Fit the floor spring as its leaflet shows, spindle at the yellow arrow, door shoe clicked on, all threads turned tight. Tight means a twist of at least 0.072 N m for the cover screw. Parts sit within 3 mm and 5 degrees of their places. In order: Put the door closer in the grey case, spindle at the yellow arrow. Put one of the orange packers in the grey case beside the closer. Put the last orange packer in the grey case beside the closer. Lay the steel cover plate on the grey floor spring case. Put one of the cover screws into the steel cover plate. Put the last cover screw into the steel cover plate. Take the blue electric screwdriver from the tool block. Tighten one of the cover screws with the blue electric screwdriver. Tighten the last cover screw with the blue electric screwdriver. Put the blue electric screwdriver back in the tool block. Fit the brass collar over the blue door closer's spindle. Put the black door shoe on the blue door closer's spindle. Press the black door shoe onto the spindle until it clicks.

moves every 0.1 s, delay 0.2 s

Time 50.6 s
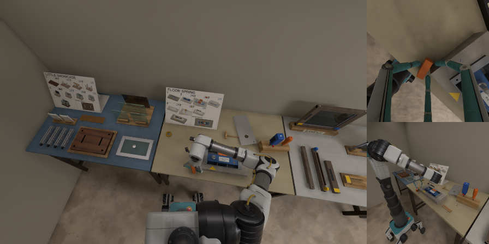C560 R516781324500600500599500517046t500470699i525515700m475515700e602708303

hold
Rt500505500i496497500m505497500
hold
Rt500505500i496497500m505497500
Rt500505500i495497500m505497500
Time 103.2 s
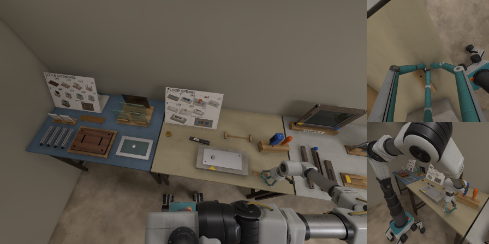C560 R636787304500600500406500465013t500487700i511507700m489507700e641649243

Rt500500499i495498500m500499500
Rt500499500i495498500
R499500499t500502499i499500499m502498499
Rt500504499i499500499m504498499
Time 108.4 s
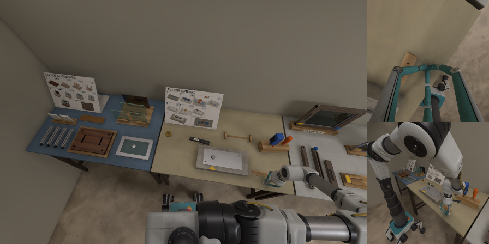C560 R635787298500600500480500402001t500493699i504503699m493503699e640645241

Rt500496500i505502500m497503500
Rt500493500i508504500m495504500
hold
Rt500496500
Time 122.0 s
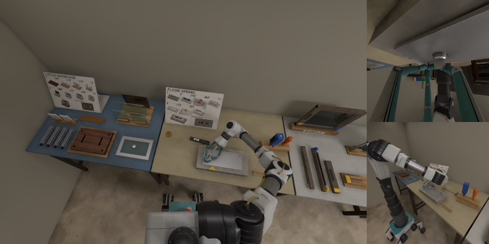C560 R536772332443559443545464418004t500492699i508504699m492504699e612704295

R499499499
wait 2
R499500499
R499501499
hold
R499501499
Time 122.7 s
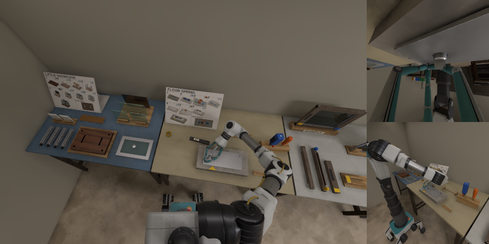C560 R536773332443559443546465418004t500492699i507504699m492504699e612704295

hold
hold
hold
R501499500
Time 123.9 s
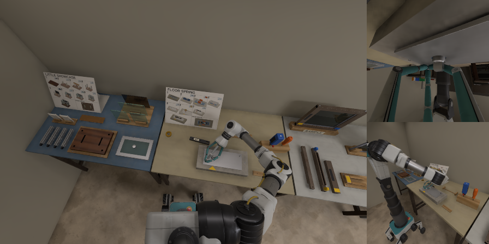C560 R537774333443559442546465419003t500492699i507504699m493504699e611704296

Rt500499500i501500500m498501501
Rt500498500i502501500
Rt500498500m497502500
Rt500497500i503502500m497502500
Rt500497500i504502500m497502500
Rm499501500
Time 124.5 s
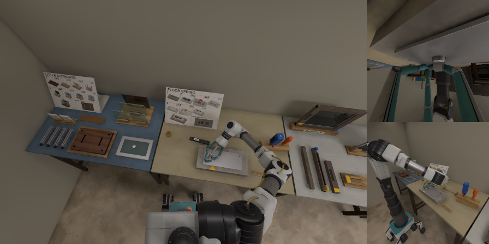C560 R537774333443559443546465418007t500490699i507505699m491505699e611704296

Ri504502501
hold
Rt500499501i504501501
Ri504501501
Ri505501501
hold
Rt500498500
R500497500t500495500i507502502m498501500
R505486502501500498500t500488500i513505501m493504500
R513473504502501496500t500482500i520508501m488507500
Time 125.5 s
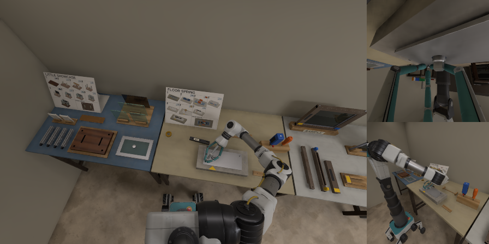C560 R537773333443559442546465419012t500487699i510507699m489506699e612704296

R527464507505501493500t500484500i522510500m485508500
R541461509509502489500t500486500i513508500m484509501
R550463510511503485500t500487500i509507499m485509500
R554465510513503483500i504504500m490506500
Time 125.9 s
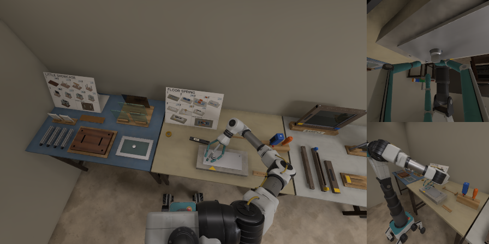C560 R543766335446563445544465417053t500467699i533517700m475515699e618697294

R554468509513503482500i502502500
R553470509514504482500
R552471509514504482500
R553471509514505482500
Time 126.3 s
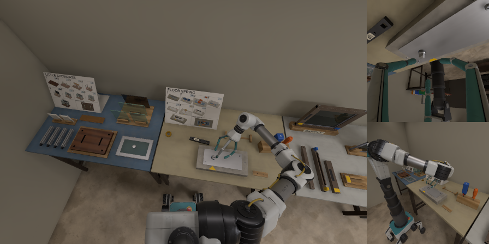C560 R561756339458580457534471411075t500456699i538522700m463522699e627684287

R554471509514505483500
R555471509513506483500
R556472509513506484500
R557472510512506485500
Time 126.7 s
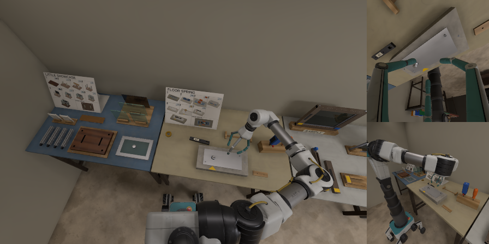C560 R580748343473593473524480405075t500456699i538522700m462522699e634673279

R558472510511507486500
R559472510510507488500
R559473510509507490500
R560474511508506492500
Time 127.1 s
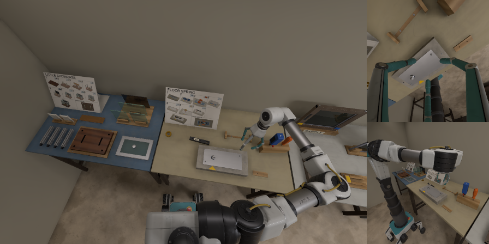C560 R598740347486598486515488402075t500456699i538522700m462522699e637668273

R560474511506506493500
R560474512505506494500
R560474512503505496500
R559474512502505497500
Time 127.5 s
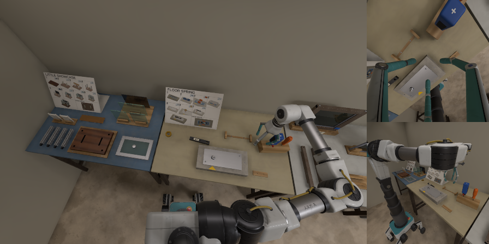C560 R621731353496600497506497400075t500456699i538522700m462522699e639662266

R555476510501504498500
R549479509501503498500
R537484507501502498500
R526488504
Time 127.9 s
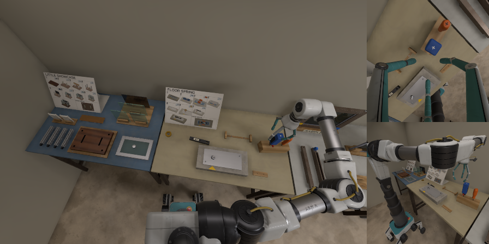C560 R641723357499600499500499400075t500456699i538522700m462522699e638661269

R514492502
hold
hold
hold
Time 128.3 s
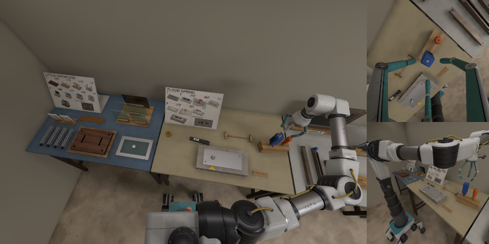C560 R650720358500600500499500400075t500456699i538522700m462522699e637661271

hold
R499511499500501500500
R499524500
R499539499
R499547500e500506499
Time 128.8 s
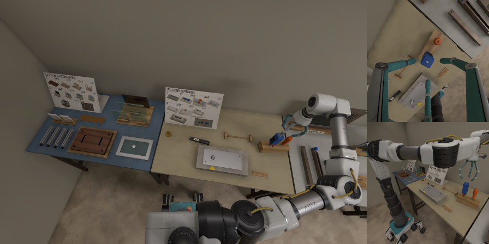C560 R650721359500600500498500400075t500456699i538522700m462522699e637661271

R499551499e499509499
R499551499e499509501
R498547498e498513502
R499541498e498511503
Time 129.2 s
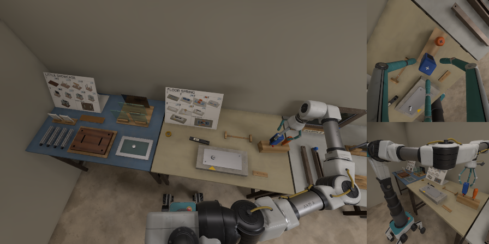C560 R651737359500600500498500400075t500456699i538522700m462522699e637664270

R499531498
R499524498
R499516499
R499510499
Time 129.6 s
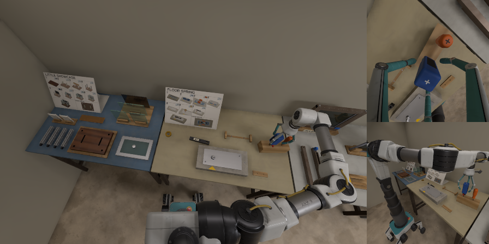C560 R650750359500600499498499400075t500456699i538522700m462522699e637666270

R498505499
hold
hold
hold
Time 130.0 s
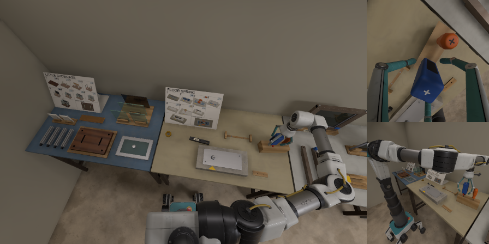C560 R650755359500600500498500400075t500456699i538522700m462522699e637667271

hold
Rt500505500i496497500m504497500
hold
Rt500505500i496497500m504498500
Rt500505500i495498500m504498500
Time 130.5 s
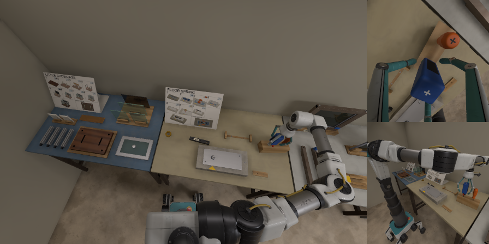C560 R650755359500600500498500400067t500460699i535520700m465520699e637667271

Rt500505500i495498500m504498500
Rt500505500i495498500m504498500
Rt500505500i496497500m504498500
Rt500505500i496497500m504498500
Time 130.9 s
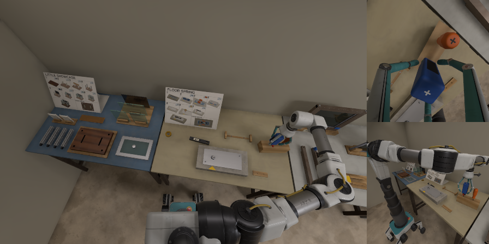C560 R650755359500600500498500400057t500465699i531518700m469518699e637667271

Rt500505500i495497500m504497500
Rt500505500i495497500m504497500
Rt500499500i499500500m504498500
Rt500504499i494497498m505497499
Rt500510497i486492496m512493496
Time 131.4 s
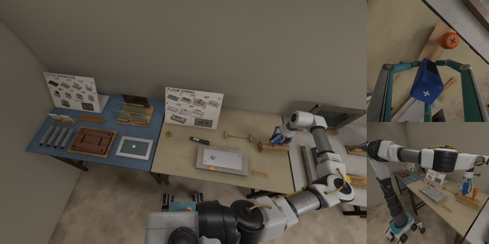C560 R650755359500600500498500400047t500471700i527515700m474515700e637667271

Rt500517495i479488493m520489493
Rt500517495i478487493m521489493
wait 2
Ri478488493
Rt500515497
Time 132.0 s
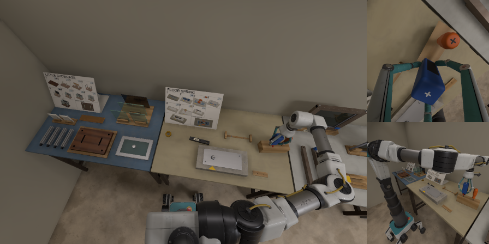C560 R650755359500600500498500400042t500474699i525514699m475514699e637667271

R499497498
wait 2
R498493498
R498487499
R499477499
R499467498
R499455498
R495447498
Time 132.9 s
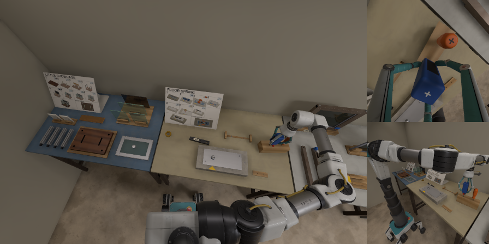C560 R650751358500600500498500400042t500474699i525514699m475514699e637666270

R481453492
R464465486
R451479480
R444488477
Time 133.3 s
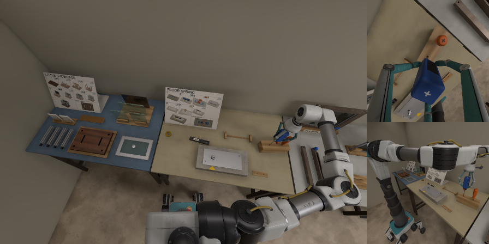C560 R649738358500600500498500400042t500474699i525514699m475514699e637663268

R442494476499500500500
R441497476t500514496m521490493
R441499476
R441501476
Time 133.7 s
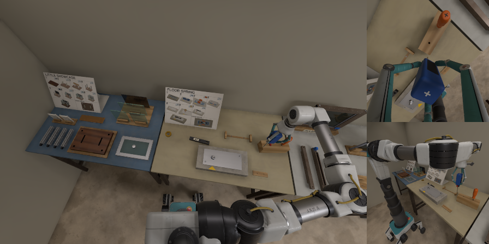C560 R632733352501600500498500400042t500474699i525514699m475514699e639660262

R442502476
R444504476
R451505479
R459506483
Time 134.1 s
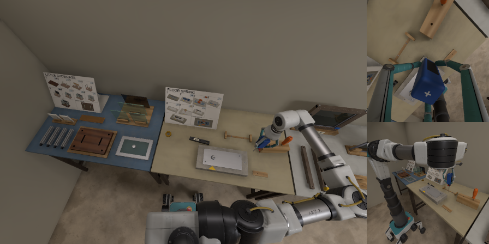C560 R613734344501600500498500400042t500474699i525514699m476515699e640659260

R470507487
R480506491i477489492
R489504495
hold
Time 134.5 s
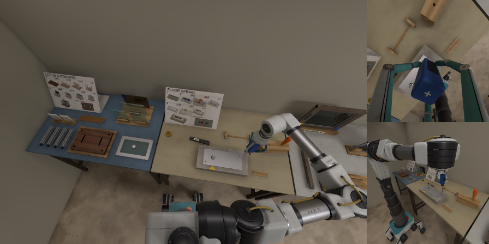C560 R599736339501600499498500400042t500474699i525514699m476515699e640660261

hold
hold
hold
hold
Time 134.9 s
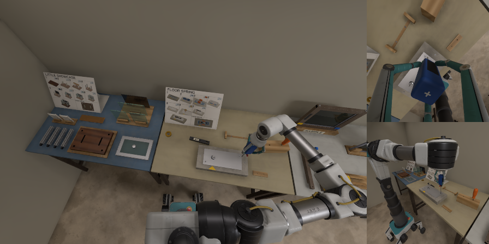C560 R597738338500600499498499400042t500474699i525515699m475514699e640660261

hold
R499498499
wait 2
R498499501
R496501503
R495502505
R494503506500500501500i477488493m522490493
R495502505
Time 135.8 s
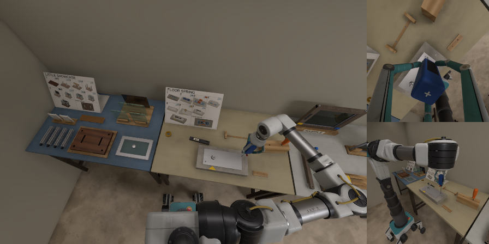C560 R596739339500600499498499400042t500474699i525515699m475514699e639661262

R496501504
hold
hold
hold
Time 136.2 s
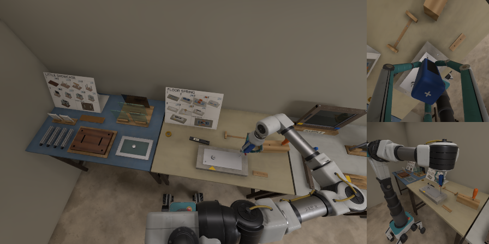C560 R595740340499600499498499400042t500474699i525515699m476515699e639662264

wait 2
R498499499
R498500499
R498502499
R499502499
R499501499
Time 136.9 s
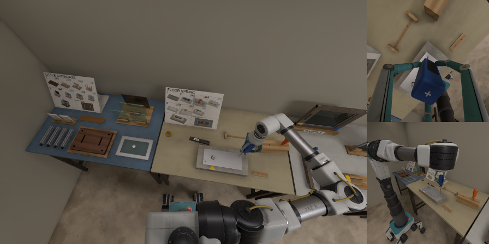C560 R595741341499600499498499400042t500474699i525515699m476515699e639663264

hold
hold
hold
R498499499
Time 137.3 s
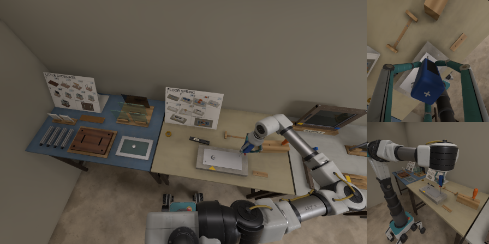C560 R595742341499600499498499400042t500474699i525515699m476515699e639663264

R499500499i476489493m523490493
hold
R499501499
hold
hold
R499501499
hold
R499502499
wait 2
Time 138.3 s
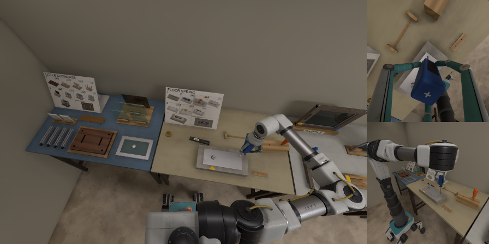C560 R595742341499600499498499400042t500475698i525515699m476515699e639663265

R499501499500501500500
hold
hold
hold
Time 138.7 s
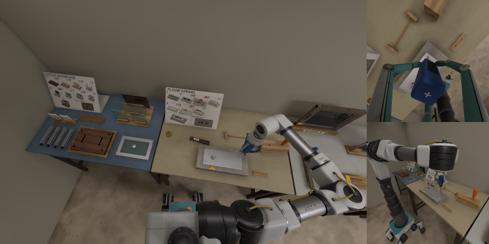C560 R595742341499600499497499400042t500475698i525515699m476515699e639663265

R498501499
hold
Rt500512497i477490493m523490493
R499501498
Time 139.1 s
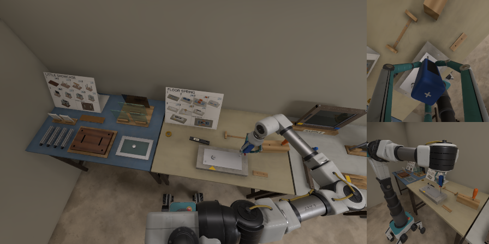C560 R595742341499600499497499400042t500475698i525515699m476515699e639663265

hold
R499502499
R499502499
R499501499
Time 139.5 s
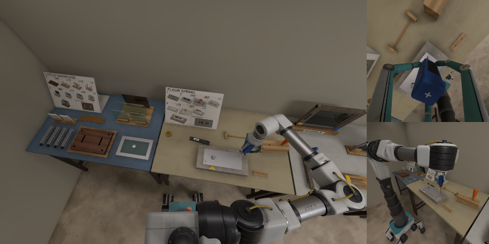C560 R595742341499600499497499400042t500475698i525515699m476515699e639663265

hold
R499502499500501500500
hold
hold
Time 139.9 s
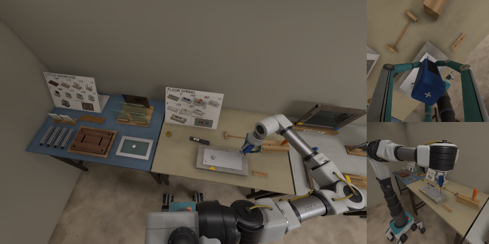C560 R595742341499600499497499400042t500475698i525515699m476515699e639663265

R499501499
hold
hold
R499502499
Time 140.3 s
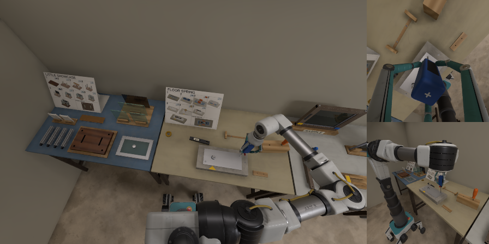C560 R595742341499600499496499400042t500475698i525515699m476515699e639663265

hold
hold
hold
hold
